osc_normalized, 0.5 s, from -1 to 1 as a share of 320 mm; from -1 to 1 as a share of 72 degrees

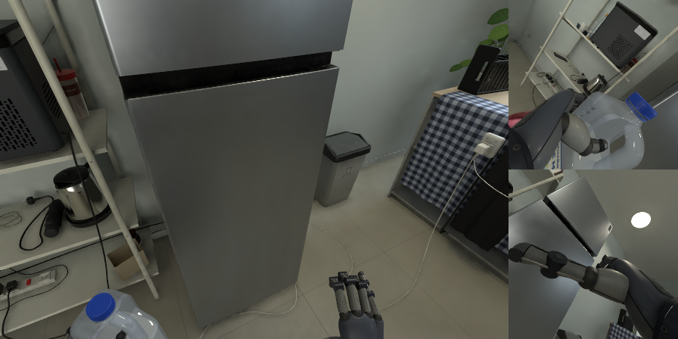R 395 -160 842, 96 8 -26, 26 2 97, 67, tips 122 1 31, 23 81 105, 5 84 111, -13 79 106, -32 98 105. L 345 289 813, 95 -25 -18, -25 -97 0, 61, tips 15 -5 124, 20 -82 125, 3 -82 125, -13 -83 121, -28 -82 109. Base. Head 0 37. Camera 138 1 1349, 80 0 -60, 0 -100 0

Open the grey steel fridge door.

[0.028, 0.039, 0.037, 0.000, -0.011, -0.021, -0.38, 0.000, 0.000, 0.000, 0.000, 0.000, 0.000, 0.000, 0.000, 0.000, 0.000, 0.000, 0.000, 0.000, 0.004, -0.002, 0.000, 0.000, 0.000, 0.000, 0.000, 0.000, 0.03, 0.000, 0.000, 0.000, 0.000, 0.000, 0.000, 0.000, 0.000, 0.000, 0.000, 0.000, 0.000, 0.000, 0.000, 0.000, 0.000, 0.000, 0.000, 0.000, 0.000]
